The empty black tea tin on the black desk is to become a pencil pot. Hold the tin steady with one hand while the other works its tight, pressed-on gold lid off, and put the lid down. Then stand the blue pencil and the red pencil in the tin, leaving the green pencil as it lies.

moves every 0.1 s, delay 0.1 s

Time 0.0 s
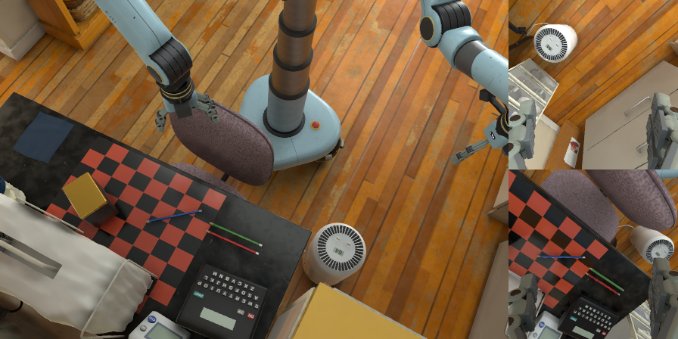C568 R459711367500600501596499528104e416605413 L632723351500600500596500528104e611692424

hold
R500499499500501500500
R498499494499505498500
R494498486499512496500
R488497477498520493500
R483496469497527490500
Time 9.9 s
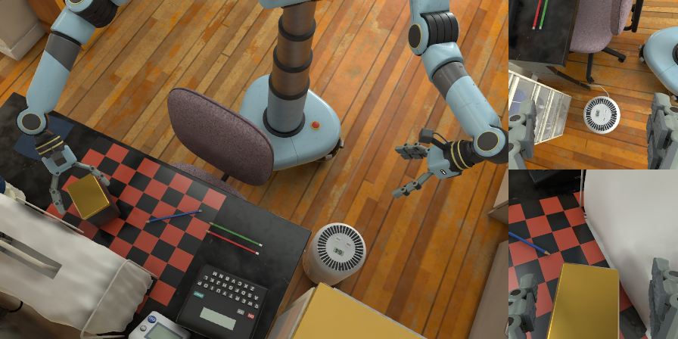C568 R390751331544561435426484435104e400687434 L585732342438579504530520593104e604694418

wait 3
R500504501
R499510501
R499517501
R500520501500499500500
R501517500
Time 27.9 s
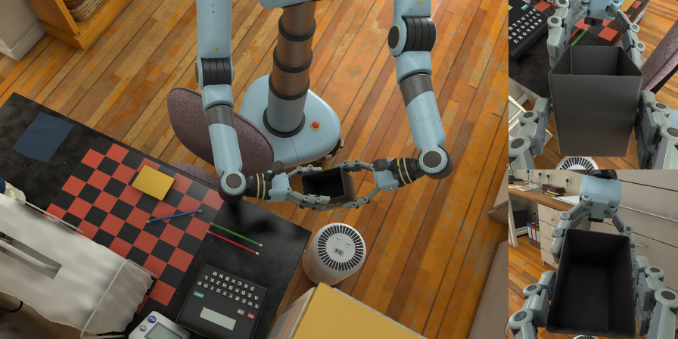C568 R542740338599512507509481402077e471726413 L554745338418557494492500600097e594700420

hold
hold
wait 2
L505494501
L511488501
R497499500 L519481501
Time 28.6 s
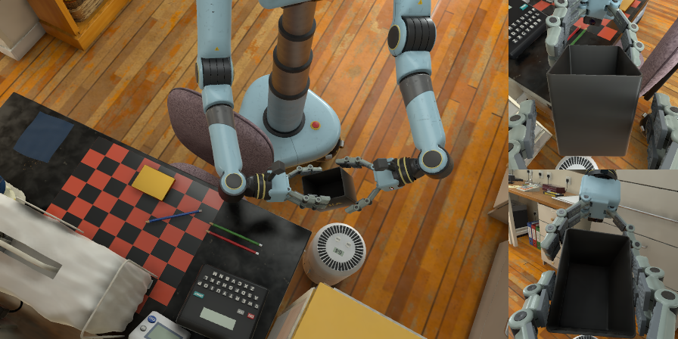C568 R542740338599512507509481402077e471726413 L555744338418557494493500600104e594701421

R493500500500501500500 L523477502
R481502499500502501500 L521479502
R468503499501504502500 L514485502
R454504498502506503500 L507492501
R446505498502507503500
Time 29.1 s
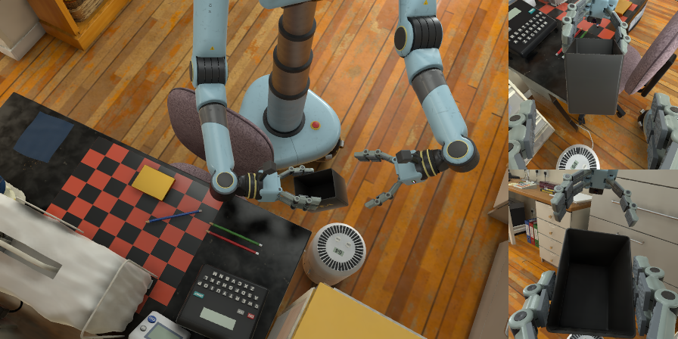C568 R532741337599515503506482402077e461727415 L565735339418557494492500600104e599701421

R442505497502507503500
R442505497502508504500 L500499500
R442505497502508505500
R442505498502508505500 L500499501
R442505498502508504500
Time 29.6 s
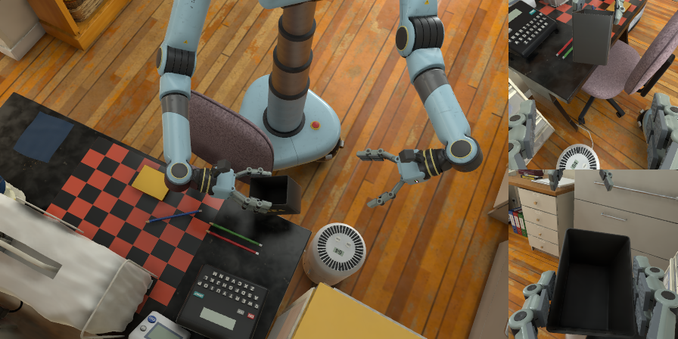C568 R502744336597523490493485401077e439722421 L565734339418557494493500600104e599701421

R442505499502509505500
R442505499502509505500
R442504499503509505500
R441504499503509506500
R441504500502510506500
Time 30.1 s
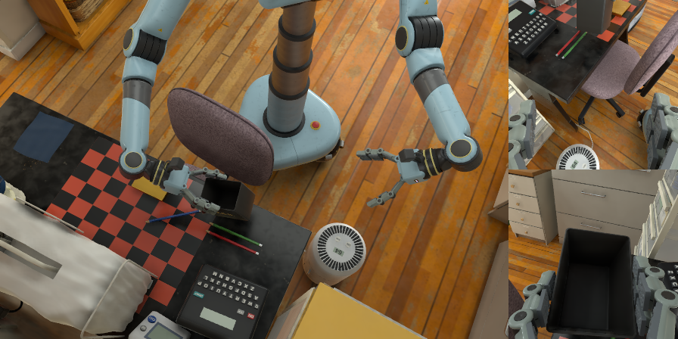C568 R471747334592532476478489403077e421712427 L565734339418557494493500600104e599701421

R441504500502510506500
R441503500503510506500
R442502501503510506500
R442503501502511506500
R441503502502511507500
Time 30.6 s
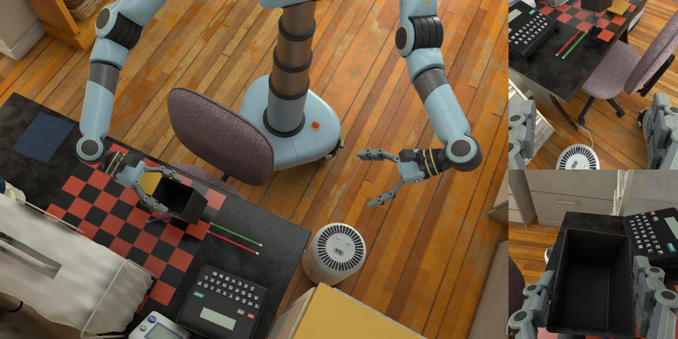C568 R440749334582543462462490408077e409700431 L565734339418557494493500600104e599701421

R441503502502511507500
R441504503502512507500
R441506505502513507500
R442508507502513507500
R444511510502513507500
